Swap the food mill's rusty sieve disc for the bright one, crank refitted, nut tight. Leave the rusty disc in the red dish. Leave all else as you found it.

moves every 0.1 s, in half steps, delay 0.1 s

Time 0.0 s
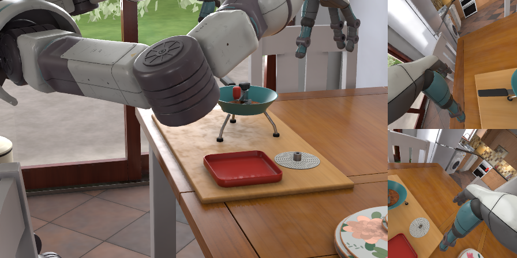C520 R574576603500600500580500560119t521486652i530630654m506630655e494568501 L520597729500600500420500439119t522514652i530370654m506370654e410574781

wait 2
Ri501500500m501500500
Ri503500500m502500500
Rm503500500
Ri502501500
hold
Ri501500500
hold
Ri500498501
R490506519500498500500t500503501i500494501m500496500 L505510494490508495500t500497501i500503501m500504500
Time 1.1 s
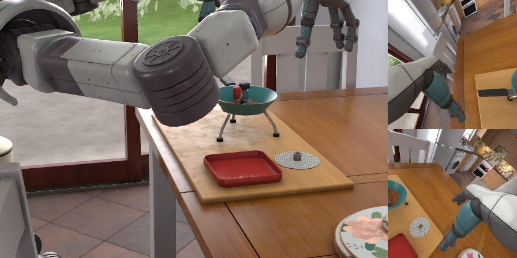C520 R574576603500600500580500560119t521486652i534630654m509630655e494568501 L520597729500600500420500439119t522514652i530370654m506370654e410574781

R474516546500496500500t500507501i500490501m500493500 L509526487473518488500t500493501i500507501m500507500
R455526576498492500500t500510501i500490500m500490500 L509538485459526482500t500490501i500510501m500510500
R446530594500490500500t500510500m500490500 L509536487454530478500t500490500i500510500m500510500
R441534601500486500500t500510500i500494499m500490500 L509532489454532478500t500490500i500509500m500511500e438588519
R441536599502484500500t500510500i500492500m500490500 L511532487454532478500t499490500i500509500m500511500e441588513
